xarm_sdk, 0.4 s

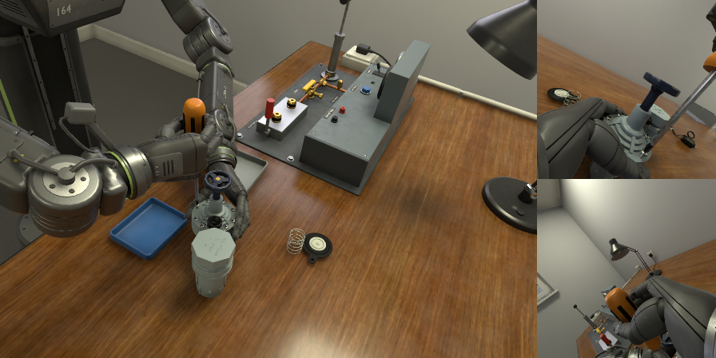R 561 -213 248, -40 91 -12, 91 41 5, 11, tips 14 28 104, 19 52 105, 5 51 104, -8 35 51, -18 34 47. L 601 -223 70, 8 -95 -31, -100 -8 0, 71, tips 12 1 104, 18 -87 105, 3 -78 107, -11 -77 103, -23 -77 90. Camera 840 -581 566, -29 69 -67, 87 49 12
right.set_servo_cartesian([561.4, -212.9, 247.8, 156.5, -82.4, 137.3])
right.set_gripper_position(116)
right.move_thumb(13.9, 27.6, 103.7)
right.move_index(19.3, 51.9, 104.6)
right.move_middle(4.8, 50.6, 103.9)
right.move_ring(-8.3, 34.7, 51.2)
right.move_little(-17.7, 33.5, 47.3)
left.set_servo_cartesian([601.2, -223.0, 70.3, -179.3, -71.9, -86.0])
left.set_gripper_position(752)
left.move_thumb(11.7, 1.5, 104.5)
left.move_index(17.6, -86.6, 104.9)
left.move_middle(3.0, -78.3, 106.7)
left.move_ring(-10.8, -77.3, 102.7)
left.move_little(-23.0, -77.4, 90.3)

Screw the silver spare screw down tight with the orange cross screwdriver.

right.set_servo_cartesian([564.3, -211.2, 245.9, 155.2, -83.0, 120.4])
right.set_gripper_position(0)
right.move_thumb(15.1, 49.5, 95.1)
right.move_index(17.8, 41.0, 100.7)
right.move_middle(4.3, 42.7, 100.0)
right.move_ring(-8.3, 35.2, 49.4)
right.move_little(-17.8, 33.5, 44.9)
left.set_servo_cartesian([601.3, -222.5, 69.2, -179.9, -71.9, -85.3])
left.set_gripper_position(589)
left.move_thumb(10.4, -18.8, 105.6)
left.move_index(16.3, -78.4, 107.0)
left.move_middle(2.7, -64.8, 104.4)
left.move_ring(-9.7, -76.0, 102.9)
left.move_little(-23.0, -77.5, 90.3)
